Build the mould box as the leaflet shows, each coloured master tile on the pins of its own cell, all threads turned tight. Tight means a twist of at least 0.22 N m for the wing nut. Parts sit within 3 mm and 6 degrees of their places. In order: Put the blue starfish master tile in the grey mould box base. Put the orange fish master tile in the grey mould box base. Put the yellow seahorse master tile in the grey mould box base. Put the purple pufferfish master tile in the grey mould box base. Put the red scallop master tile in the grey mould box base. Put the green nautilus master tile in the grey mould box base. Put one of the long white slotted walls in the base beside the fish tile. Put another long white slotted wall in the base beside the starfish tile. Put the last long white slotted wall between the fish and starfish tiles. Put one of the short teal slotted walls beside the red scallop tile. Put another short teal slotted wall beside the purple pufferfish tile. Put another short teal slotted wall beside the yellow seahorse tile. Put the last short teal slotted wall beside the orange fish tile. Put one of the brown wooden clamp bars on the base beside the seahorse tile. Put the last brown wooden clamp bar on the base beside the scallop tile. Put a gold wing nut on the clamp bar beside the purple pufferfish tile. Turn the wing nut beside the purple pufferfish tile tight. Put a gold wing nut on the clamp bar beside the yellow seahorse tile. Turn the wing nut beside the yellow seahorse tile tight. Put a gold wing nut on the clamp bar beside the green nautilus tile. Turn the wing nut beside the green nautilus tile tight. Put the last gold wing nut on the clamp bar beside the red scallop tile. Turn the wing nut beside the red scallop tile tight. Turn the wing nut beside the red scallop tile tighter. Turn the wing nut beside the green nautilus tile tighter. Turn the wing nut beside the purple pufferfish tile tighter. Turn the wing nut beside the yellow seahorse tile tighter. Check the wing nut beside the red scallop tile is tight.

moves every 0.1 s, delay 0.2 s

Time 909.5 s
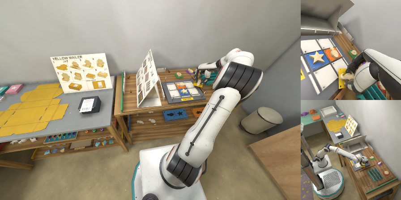C550 R604635424501600501438500579028t521537676i534577678m508595677r486561579l469559572e571549318

R480502504499476502500
R485505503499482501500
R490508502499489501500
R494506500499494501500
hold
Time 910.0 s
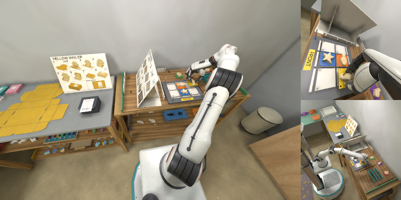C550 R593636427500600501408500539028t521537676i534577678m508595677r486561579l469559572e573561330

hold
R499499499
hold
R497501500500502500500
R495505501501504500500
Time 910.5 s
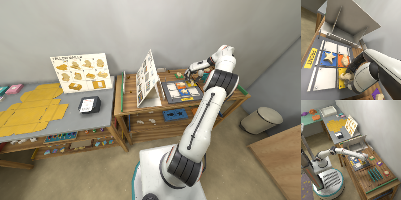C550 R591638427499600500406499534028t521537676i534577678m508595677r486561579l469559572e573564332

R495506500501503500500
R498504499
R499503500t503514497i498491496m500494498
R499504499t503512498i498492497m500495499
R499505499
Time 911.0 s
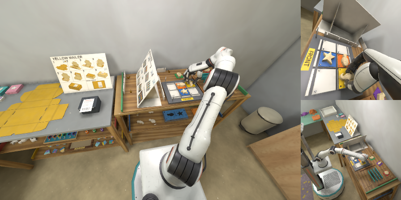C550 R590641428499600500407499538028t521537676i534577678m508595677r486561579l469559572e572562331

R500504499
R500502499t502513497
hold
Rt502515497i498491497m500493498
Rt503517496i497490496m500492497
Rt502516496m500493497
Rt501507499i499496499m500497499
Rt500499500i501500500m500501500
Rt500499500i501501500m500501500
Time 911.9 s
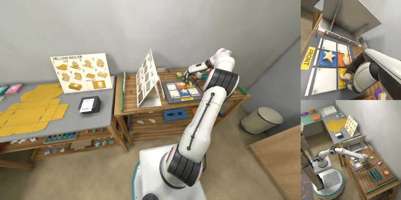C550 R590643428499600501407499538029t521536677i534578678m509596678r486561579l469559572e573563331

Rt500498500i500502500m500502500
Rt500498500i500502500m500502500
Rt500496500i500504500m500504500
R499499499t500492500i500514500m500509500r500498506l501498505
Rt500491500i499521500m500511500r500498505l500498504
Rt500495500i499519500m500506500r500497509l501498508
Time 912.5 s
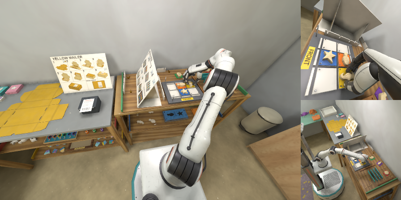C550 R590643428499600501407499538038t521532677i534583678m509601678r486561580l469559572e573563331

Rt500499500i500512500m500501500r500500506l500499504
Rt500502500i500505500m500497500r500501505
Rr500500503l500500502
R500494499
R500488499r500499502l501500502
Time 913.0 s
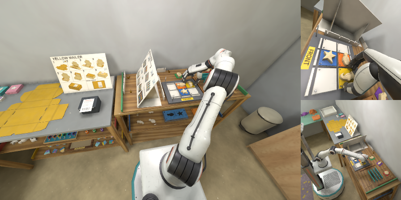C550 R590643428499600501407499538058t521526677i534606678m509607678r486559590l469556580e573563331

R499484499r500499502l501500502
R499485498l501500502
R499489499
Rl500499501
hold
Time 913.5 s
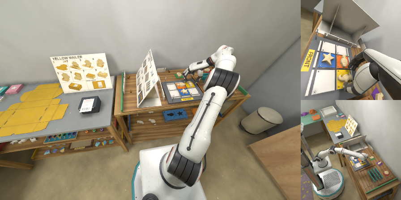C550 R590637428499600501407499538057t521527677i534606678m509606678r486557594l470556584e572562331

hold
R499492499500501500500t500501500i500498500
R498484500500503500500t500502500
R494480504500510500500t501508499i500495499m500497499r500500498l501501498
R490483507500517500500t500501500i500498500m501500500r500500501l501500500
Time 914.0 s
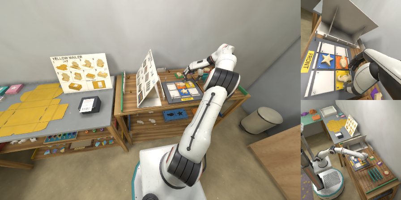C550 R590635428499600500408499539056t521528677i534605678m509606678r486557594l469555584e572562330

R486489510501523500500t500506499i500496499m500497499r500500499l501500499
R484494512502527501500t499498500i500501500m500499501r500500501l500500501
R483497513502530501500i500502500l500500501
R482499513503532500500t500497501
R482499513503532499500
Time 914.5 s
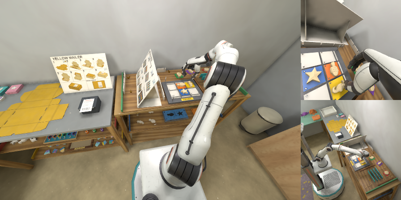C550 R583629434498600500430499572049t521532676i534601678m509603678r486557593l470556584e566551324

R482498513503531499500
R484498512503527499500
R485499511503525499500
R486499510503523499500
R487499509502520499500
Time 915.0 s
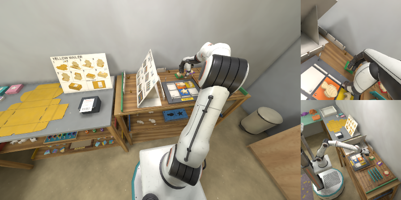C550 R575629441499600503480497598052t521530677i534603678m509604678r486557594l470555584e554541314

R489498508502518499500
R490499507502517499500
R490499507501517499500
R490499507501516498500
R490499507501516498500
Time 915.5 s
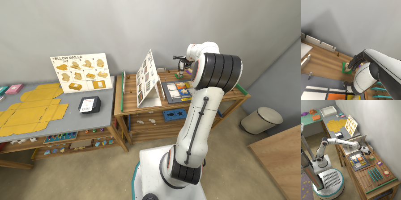C550 R569629446500600505518495598052t521530677i534603678m509604678r486557594l470555584e547538312

R490499507501516499500
R489499509501518499500
R487500511501522498500
R485500513501526498500
R484500513501527498500
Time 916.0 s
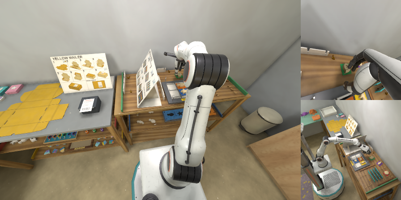C550 R564629450503600506545494589052t521530677i534603678m509604678r486557594l470555584e542540316

R485500512501526498500
R486502511500524498500
R489504509500519498500
R493507506500512498500
R496507503500507499500
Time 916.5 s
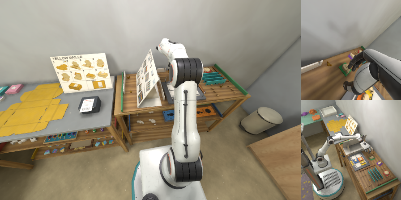C550 R556630458508600505584491554052t521530677i534603678m509604678r486557594l470555584e534549329

R498505500
R500501499
hold
hold
hold
hold
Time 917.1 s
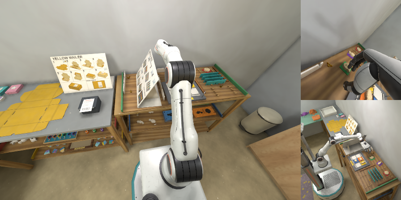C550 R554632459510599505588489546052t521530677i534603678m509604678r486557594l470555584e531555334

R502499499
hold
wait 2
B500498500
B502492500
B506480500
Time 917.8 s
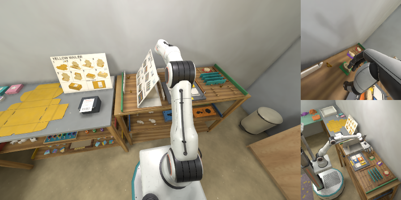C550 R555632459510599505588489546052t521530677i534603678m509604678r486557594l470555584e531555334

R502500500 B509467501
B512457501
B514450500
B515444500
B516440501
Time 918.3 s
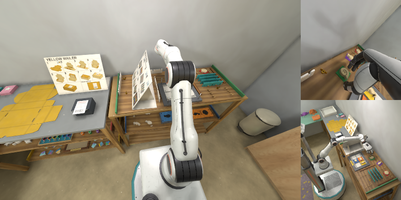C550 R555632459510599505588489546052t521530677i534603678m509603678r486557594l470555584e531555335

B516441501
B515444501
B514448500
B512455500
B509466500
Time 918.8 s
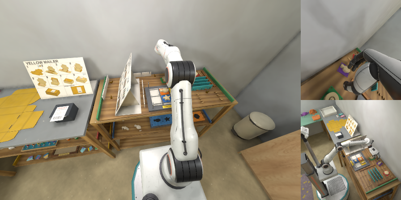C550 R555632459510599504588489546052t521530677i534603678m509603678r486557594l470555584e531555334

B506478500
B503490500
hold
hold
hold
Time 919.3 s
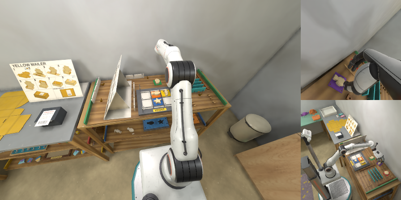C550 R554632459509599504588490546052t521530677i534603678m509603678r486557594l470555584e530555334

hold
R499506499
R499512498
R499515498
R500512499
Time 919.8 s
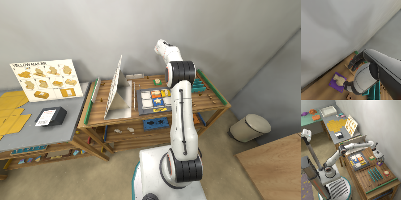C550 R555633459510599505588489546052t521530677i534603678m509603678r486557594l470555584e531555335

R500508499500501501500
hold
R500499499500500500500
hold
R500500499
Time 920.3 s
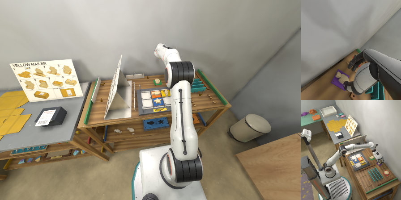C550 R554639459509600504589490545052t521530677i534603678m509603678r486557594l470555584e531556335

R500506500500499500500
R499513501500498500500
R499517500
R500518499
R500515499
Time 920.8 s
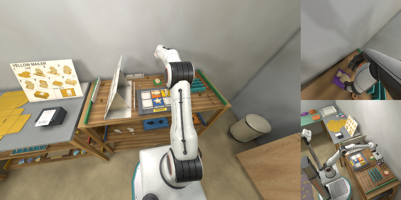C550 R554641459509599504588490547052t521530677i534603678m509603678r486557594l470555584e531557336

R500511499
R500505499
hold
hold
Rt500504500i500498500m500497500
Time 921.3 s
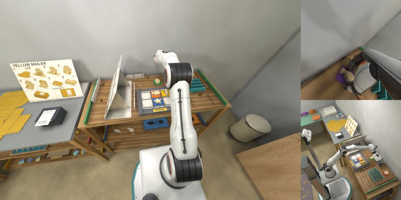C550 R554650459509599504588490547052t521530677i534603678m509603678r486557594l470555584e531559337

Rt500506500i500496500m500495500
Rt500506500i500496500m500495500
Rt500505500i500496500m500495500
Rt500504500i500496500m500495500
Rt500504500i500496500m500495500
Rt500504500i500496500m500495500
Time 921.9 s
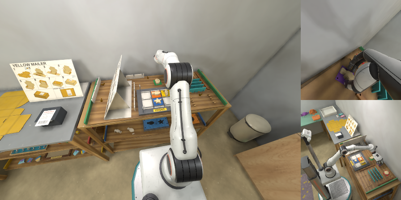C550 R554650459509599504588490547039t522537677i534598678m509597678r486557594l470555584e531559337

Rt500505500i500496500m500499500
Rt500500499i500496500
Ri500496500
Rt500508498i500498499m500495498r500500499l500500499
Rt501517496i499496498m500492497r500500496l501500496
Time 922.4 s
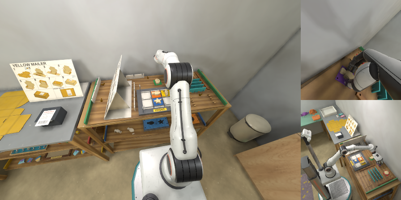C550 R554649459509599504588490547032t522540677i534593678m509594679r486557594l470555584e531559337

hold
Ri499495499r500500496l501501496
Rm500492498r500500496l501501496
Ri499494499r500500496
Rr500501496l500501497
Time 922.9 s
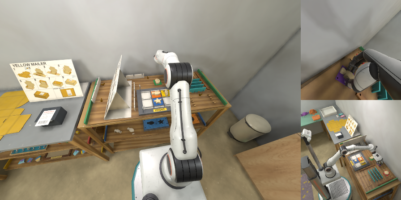C550 R554650459509599504588490547029t522542676i533592677m509593678r486557590l470556580e531559337

R500498500t501515496m499491497r500501496l500501497
R500491500t501516496i499494498r499501496l500501497
R500482499r499501496l500501497
R500470499t501517496i499493498
R500462498r500502498l500501499
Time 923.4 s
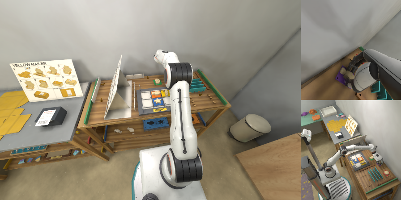C550 R554649459509599504588490547029t522542676i533592678m509593678r486558583l470558575e531559337

R499457492500497500500t501519495i499492498m500490496l500501499
R498457485500493500500r500502499
R496466473500488500500r499502499
R494480464499485500500
R493488457500482500500
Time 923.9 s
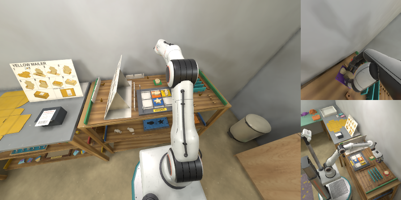C550 R553629456509599505585490552029t522542676i533592678m509593678r486560580l469559572e531550329

R492494453500479500500
R492498449499478501500
R491499446499477501500
R491499444499475501500
R492499449499478501500
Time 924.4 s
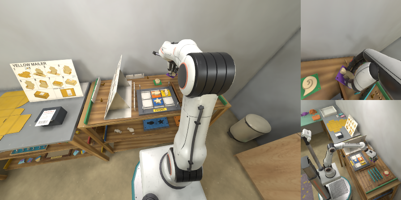C550 R549623433507599508561489579029t522542676i533591678m509592678r485561579l469560572e535532300

R493500456499481501500
R493500460499482501500
R494499465499484501500
R495499468499486501500
R495500470498487501500
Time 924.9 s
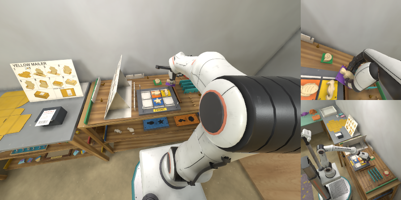C550 R544623407504599510524489596029t522542676i533591678m509592678r485561579l469560572e537526270

R495501470498486501500
R495507471499486501500
R494513471499486502500
R495519473498487502500
R497525482499491501500
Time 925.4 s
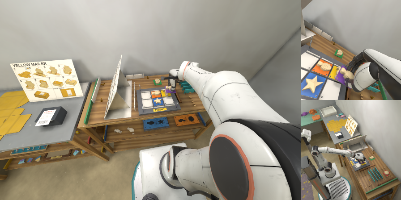C549 R542624391502599511500489599029t522542676i533591678m509592678r485561579l469560572e535528254

R498528490499495501500
R499524495
R500515499
R500507500
hold
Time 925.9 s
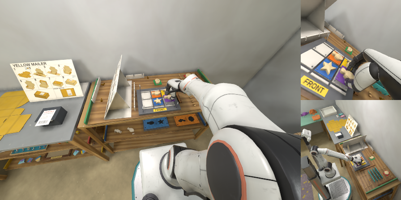C549 R539637381498600510483490598029t522542676i533591678m509592678r485561579l469560572e533528253

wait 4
R500500500
hold
hold
R500501500500499499500
R500503500500498498500
R500504500500499498500
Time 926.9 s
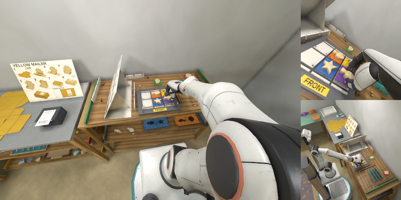C549 R539639381498600509483490598029t522542676i533591678m509592678r485561579l469560572e534528255

R501505499
R501505499
R500505500
R500504500
R500504500
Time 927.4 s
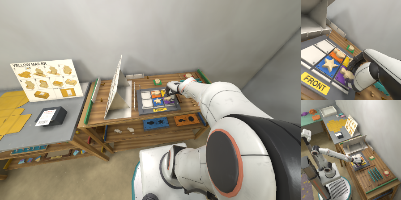C549 R539642381500600509481491598029t522542676i533591678m509592678r485561579l469560572e534527256

Rt500518495m500489496
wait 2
Rt500509498i500496499m499495498
Rt500501500i500500501m499500500
Rt500499500i500501500m500501500
Rt500499500i500502500m501501500
Rt500498500i500502500m500502500
Rt500497500i500503500m500503500
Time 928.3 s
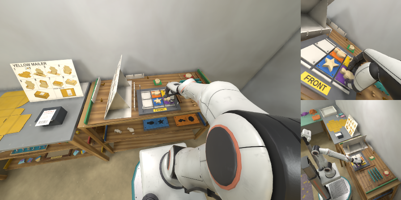C549 R539643381500600509481491598032t522540677i534593678m509594678r485561579l469560572e534527257

Rt500490500i500508500m500508500r500498505l501498504
Rt499487500i500508500l500498504
R500501499t499487500r500498509l501497508
Rt499490500l501499505
Rt500500501r500500505l501500504
Rt500504501r500500503l501500502
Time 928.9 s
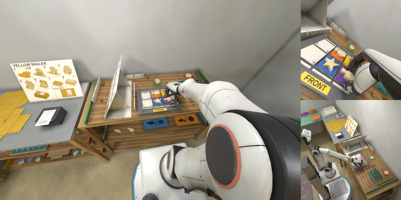C549 R539644381500600509481491598052t521528676i534602678m509602678r486558586l469557577e534527258

R500496500t501505500r500500503l500500502
R500490500l500500502
R501486500r500499502l500500502
R501485500
R500489500l501499501
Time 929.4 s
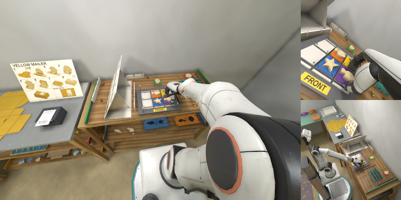C549 R539642381500600510481491598051t521530677i534602678m509603678r486558592l469556583e534528256

R500495500
hold
hold
hold
R502493502t500497500i500503500m500503500
